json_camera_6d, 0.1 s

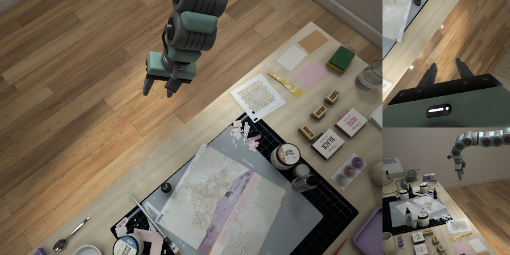R -93 -102 696, -37 33 87, -92 -4 -38, 57. Base. Camera 861, -3 -33 -94
{"arm": {"position": [-0.093, -0.102, 0.696], "rotation": [0.093, 0.943, -0.318, -0.924, -0.037, -0.380], "gripper": 0.057}, "base": [0.000, 0.000, 0.000]}

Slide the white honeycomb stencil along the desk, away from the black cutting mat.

{"arm": {"position": [-0.040, -0.105, 0.705], "rotation": [-0.042, 0.911, -0.411, -0.943, -0.172, -0.286], "gripper": 0.050}, "base": [0.000, 0.000, 0.000]}
